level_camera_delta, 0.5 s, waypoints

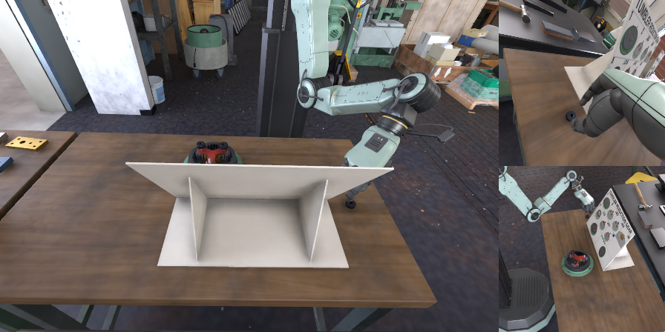R 297 450 404, -1 100 0, -78 0 -62, 20, tips 19 29 148, 20 84 150, 8 52 90, -13 48 79. Base. Camera 511, 2 68 74, 100 -4 0

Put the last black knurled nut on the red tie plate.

R499538499500500499499t500500500i500500500m500500500r500500500 B500500500
